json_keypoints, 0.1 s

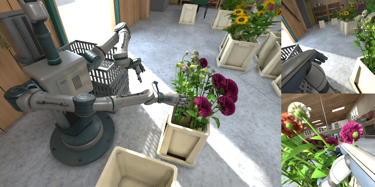R 638 370 543, 24 85 -48, 94 -8 34, 75, tips 15 4 122, 21 97 121, 4 92 123, -12 91 119, -29 103 97. L 374 334 614, 41 17 -90, 38 -92 0, 93, tips 15 10 122, 21 -103 119, 4 -105 123, -13 -106 119, -28 -102 98. Camera 759 -301 1146, -38 62 -68, 84 54 2
{"right": {"points": [608.9, 268.0, 600.0, 593.1, 373.1, 526.8, 682.3, 365.9, 559.0], "thumb": [14.7, 4.3, 122.2], "index": [21.1, 96.8, 121.1], "middle": [3.9, 92.0, 123.3], "ring": [-12.3, 91.2, 119.4], "little": [-28.9, 103.5, 96.7]}, "left": {"points": [325.4, 313.8, 721.8, 396.0, 282.0, 614.1, 352.9, 386.6, 614.4], "thumb": [15.0, 9.8, 122.0], "index": [21.3, -103.4, 119.0], "middle": [3.9, -105.0, 122.9], "ring": [-12.6, -105.6, 119.4], "little": [-28.3, -101.6, 98.4]}}

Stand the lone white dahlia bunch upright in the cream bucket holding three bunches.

{"right": {"points": [608.8, 268.0, 581.1, 600.1, 372.4, 510.1, 675.4, 366.5, 537.6], "thumb": [14.6, 18.7, 121.4], "index": [21.6, 95.0, 122.0], "middle": [5.3, 86.3, 123.0], "ring": [-12.3, 91.5, 119.4], "little": [-28.1, 103.3, 96.8]}, "left": {"points": [325.4, 313.7, 701.8, 396.1, 282.0, 594.1, 352.9, 386.5, 594.3], "middle": [3.9, -104.9, 122.9]}}
